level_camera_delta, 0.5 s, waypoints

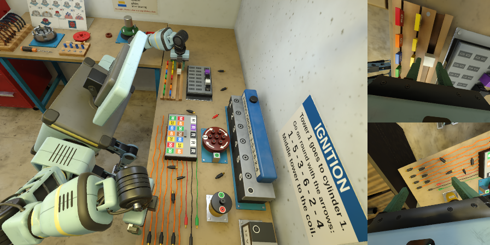R -80 644 138, 0 100 0, 17 0 99, 110. L 23 849 1039, 0 100 0, 100 0 -2, 39. Base. Camera 912, 5 81 58, 100 -6 0

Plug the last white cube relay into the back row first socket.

R499499500500500500500 L500520502500500500461 B499500500
